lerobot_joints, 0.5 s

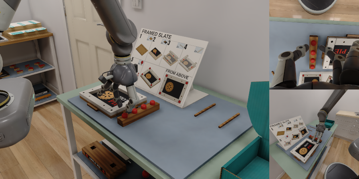R joints 2 29 26 123 -29 37 -87, 466 163 94, -2 3 -100, -41 91 4, 32, tips 0 -29 176, 30 123 159, 0 27 178, -30 122 160. Torso joints 778. Base. Camera 298 -665 563, 22 87 -43, 96 -27 -4
{"j1.pos": 2.3, "j2.pos": 29.1, "j3.pos": 25.8, "j4.pos": 123.4, "j5.pos": -28.5, "j6.pos": 37.0, "j7.pos": -87.0, "grip.pos": 21, "thumb_x.pos": 0.0, "thumb_y.pos": -28.6, "thumb_z.pos": 175.6, "index_x.pos": 30.3, "index_y.pos": 123.0, "index_z.pos": 158.6, "middle_x.pos": 0.0, "middle_y.pos": 26.5, "middle_z.pos": 177.9, "ring_x.pos": -30.3, "ring_y.pos": 121.9, "ring_z.pos": 159.5, "t1.pos": 777.5, "forward.pos": 0.0, "left.pos": 0.0, "turn_left.pos": 0.0}

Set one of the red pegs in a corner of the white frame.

{"j1.pos": 1.5, "j2.pos": 30.5, "j3.pos": 24.9, "j4.pos": 123.4, "j5.pos": -29.1, "j6.pos": 35.4, "j7.pos": -85.6, "grip.pos": 21, "thumb_x.pos": 0.0, "thumb_y.pos": -28.5, "thumb_z.pos": 175.7, "index_x.pos": 30.3, "index_y.pos": 124.7, "index_z.pos": 157.0, "middle_x.pos": 0.0, "middle_y.pos": 26.9, "middle_z.pos": 178.0, "ring_x.pos": -30.3, "ring_y.pos": 125.5, "ring_z.pos": 156.0, "t1.pos": 777.6, "forward.pos": 0.1, "left.pos": 0.0, "turn_left.pos": 0.0}
